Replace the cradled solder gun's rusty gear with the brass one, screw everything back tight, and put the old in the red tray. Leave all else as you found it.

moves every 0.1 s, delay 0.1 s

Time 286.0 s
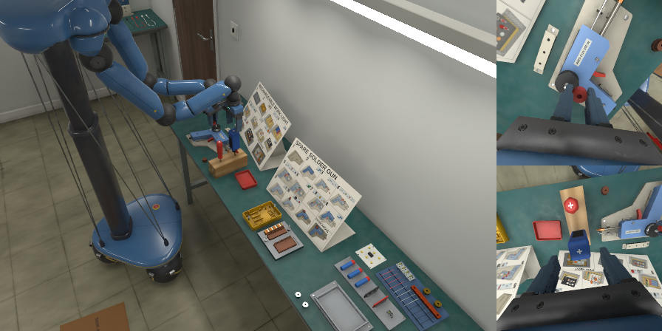C543 R489760598501600500444501583071e417723569 L458798657500600499437499422024e378734656

L505507507501492500500
L501505502
hold
hold
hold
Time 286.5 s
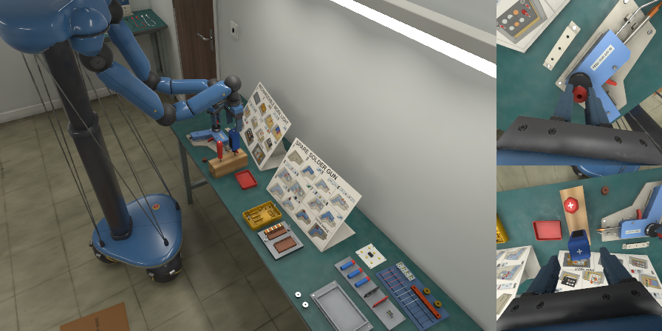C543 R489760598501600500444501583071e417723569 L461800661500600500448500414024e382733657

hold
hold
L499502499
L498504499
L498504500
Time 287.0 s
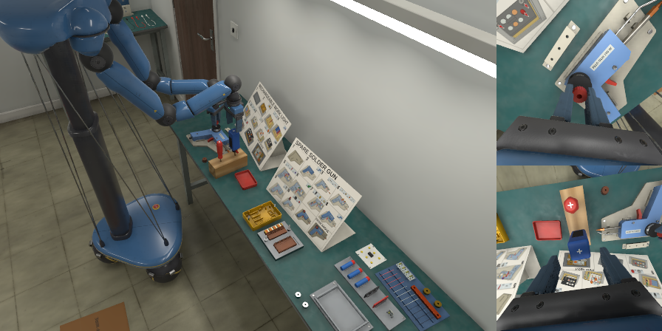C543 R489760598501600500444501583071e417723569 L461801660500600500448500415024e382733657

L499504500
L500504500
L500503500
L500504499
L500504499
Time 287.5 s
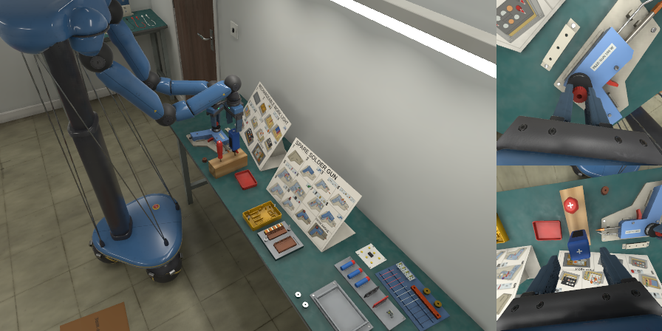C543 R489760598501600500444501583071e417723569 L460803661500600500448500415024e382733657

L500503499
L500503499
hold
hold
hold
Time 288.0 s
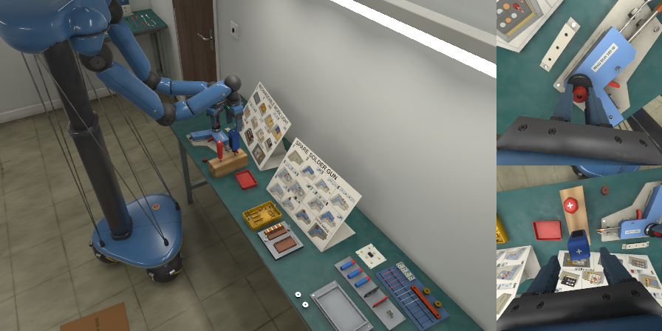C543 R489760598501600500444501583071e417723569 L460805661500600500448500415024e382733657

L500501499499524500500
L500501499499547499500
L500501499500555499500
L500501499500556500500
L500501498500556500500
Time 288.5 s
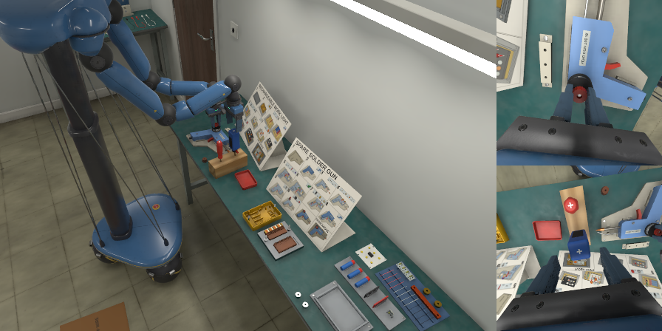C543 R489760598501600500444501583071e417723569 L461805661500600500406500465024e382733657

L500501498500556500500
L499501498500557500500
L499501498500556500500
L499501499500556500500
L499501499500557500500
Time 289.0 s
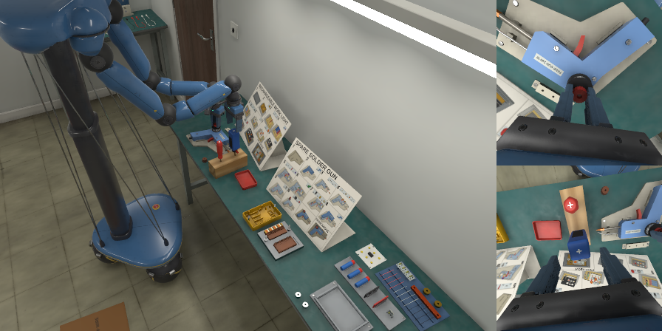C543 R489760598501600500444501583071e417723569 L461805661500600500424500565024e382733657

L499501499500556500500
L499501499500556500500
L498501499500556500500
L498501499500556500500
L498501499500556500500
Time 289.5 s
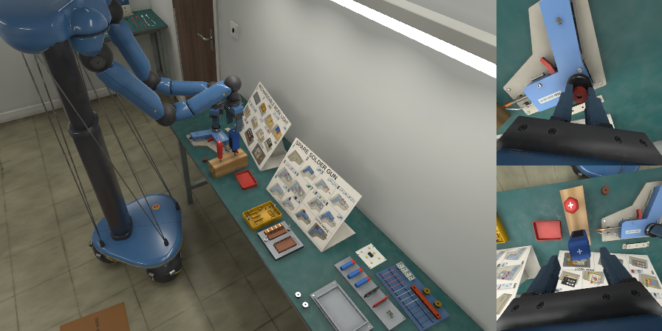C543 R489760598501600500444501583071e417723569 L461805660500600500519500598024e382733657

L498500499500556500500
L498500500500556500500
L499501500500556500500
L499501500500557500500
L499500500500556500500
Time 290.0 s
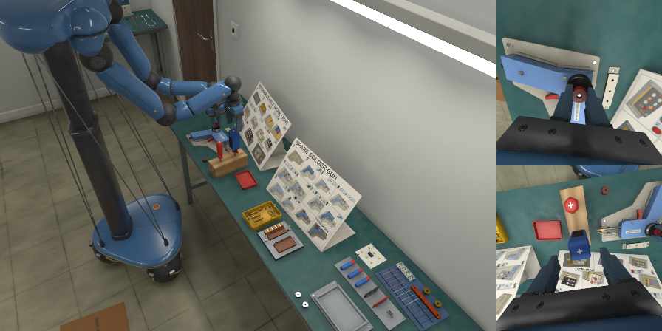C543 R489760598501600500444501583071e417723569 L461805660500600500595500531024e382733657

L499501500500556500500
L499501500500556500500
L499500500500555500500
L500500500500551500510
L500500500500532500507
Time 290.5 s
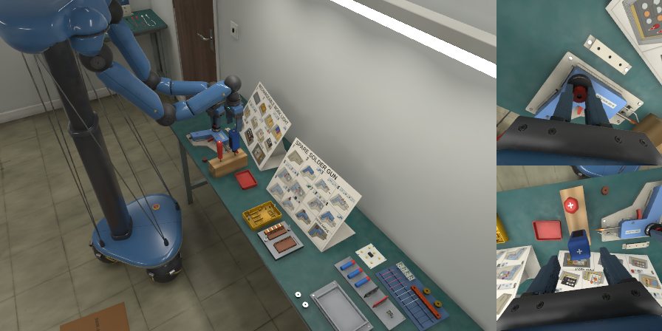C543 R489760598501600500444501583071e417723569 L460805660500600500573500432024e382733657

L500500500500511499500
hold
L500500500500496500500
L500500500500476500500
L500500500500456500500
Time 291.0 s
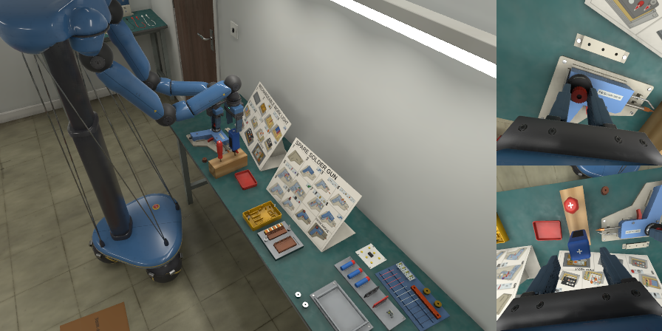C543 R489760598501600500444501583071e417723569 L461805660500600500565500424031e382733657

L500500500500446500500
L500499500500444500500
L500499500500445500500
L499500500500445500500
L499500500500444500500
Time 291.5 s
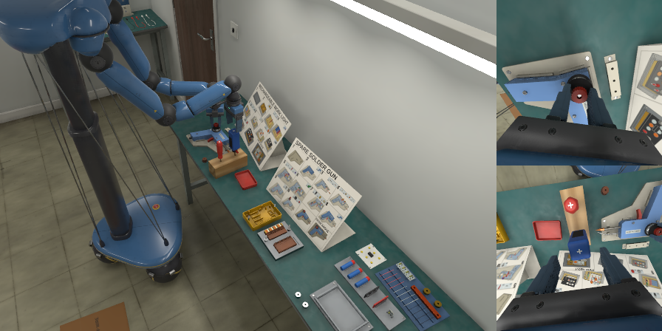C543 R489760598501600500444501583071e417723569 L461805660500600500599500516031e382733657

L500500500500445500500
L500500500500445500500
L500499500499444500500
L500499500499444500500
L500500500500445500500
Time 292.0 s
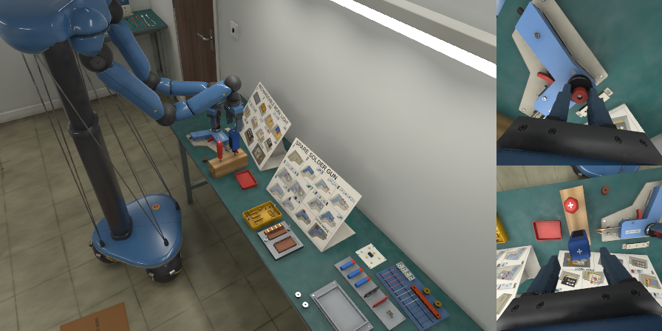C543 R489760598501600500444501583071e417723569 L461805660500600500534500594031e381733657

L500500500500445500500
L500500500500444500500
L499500500500444500500
L499499500500445500500
L500499500499445500500
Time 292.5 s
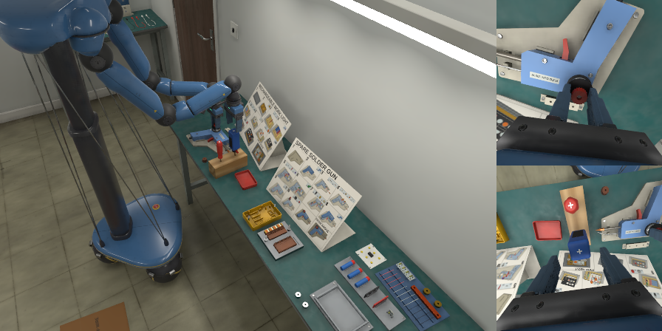C543 R489760598501600500444501583071e417723569 L460805660500600500434500576031e382733657

L500500500499445500500
L500500500500444500500
L500500500500444500500
L500499500500445500500
L500499500500445500500
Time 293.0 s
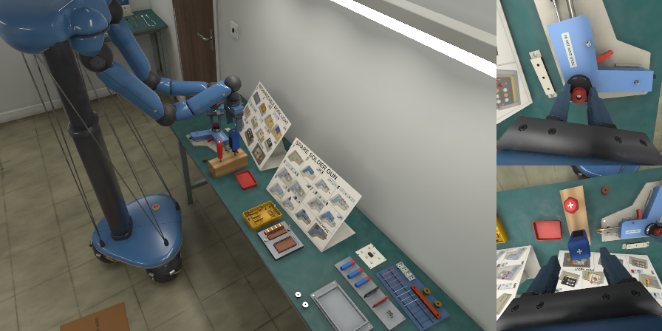C543 R489760598501600500444501583071e417723569 L461805660500600500402500480031e382733657

L500500499500444500500
L500500500500448500488
L500500500500468500500
hold
L499500500500499500500
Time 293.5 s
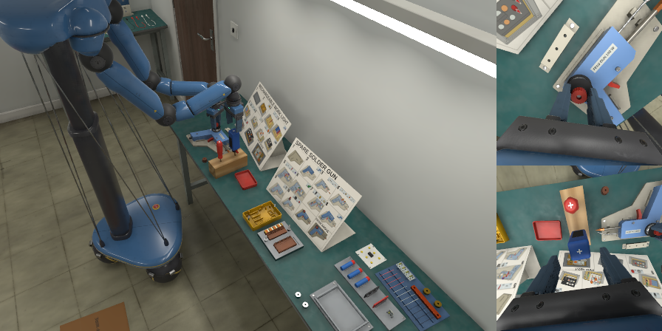C543 R489760598501600500444501583071e417723569 L461805660500600500448500415031e382733657

L499499500
hold
L499499500500504500500
L499499500500524500492
L499499500500544500500
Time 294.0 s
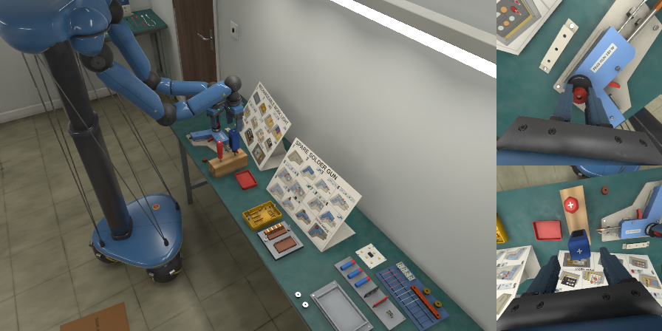C543 R489760598501600500444501583071e417723569 L461805661500600500442500419024e382733657

L499499499500553500500
L499499500500555500500
L499499500500556500500
L499499500500556500500
L499499499500556500500
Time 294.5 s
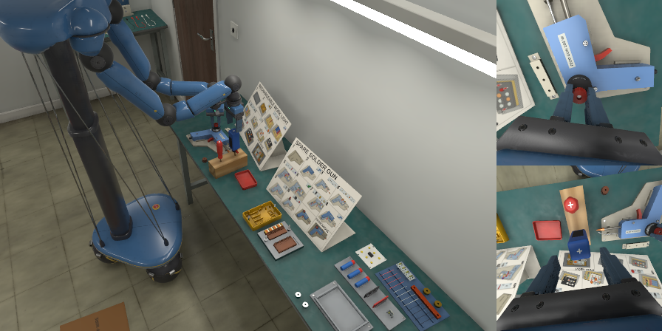C543 R489760598501600500444501583071e417723569 L461805661500600500400500507024e382733657

L499499499500556500500
L499499500500555500500
L499499500500555500500
L500499500500556500500
L500499499500556500500
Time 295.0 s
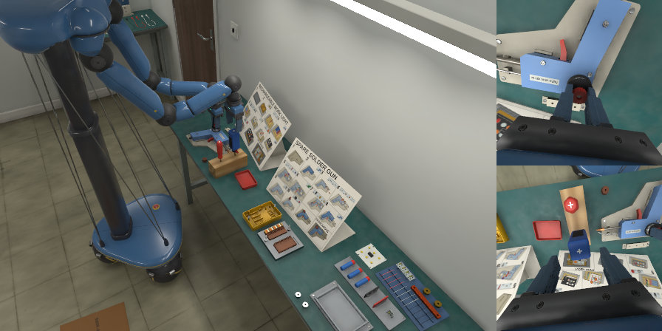C543 R489760598501600500444501583071e417723569 L461805661500600500458500591024e382733657

L500499499500555500500
L500499499500555500500
L499499499500556500500
L499499499500556500500
L499499499500556500500
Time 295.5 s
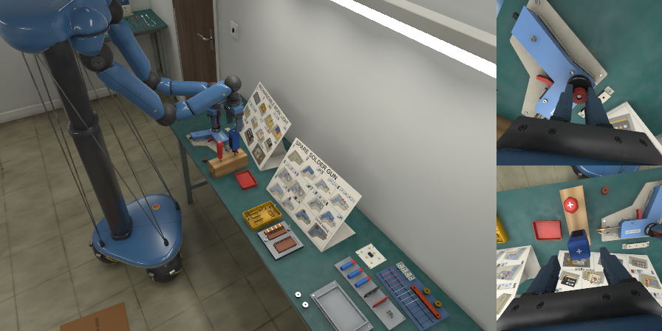C543 R489760598501600500444501583071e417723569 L461805661500600500559500581024e382733657

L499500499500555500500
L499500499500555500500
L499499499500556500500
L499499499500556500500
L499499499500555500500
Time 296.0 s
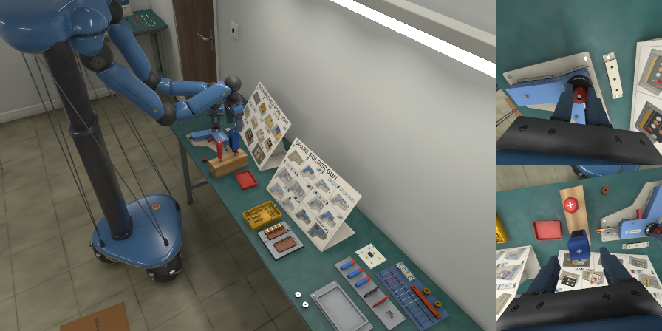C543 R489760598501600500444501583071e417723569 L461805661500600500600500499024e382733657

L499500499500555500500
L499500499500552500500
L499499499500532500500
L499499499500511500500
hold
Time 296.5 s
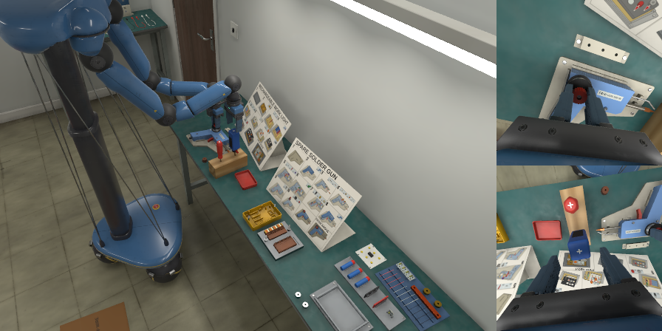C543 R489760598501600500444501583071e417723569 L461805661500600500560500420024e382733657

hold
L499499499500500500510
L499499499500500500507
hold
hold
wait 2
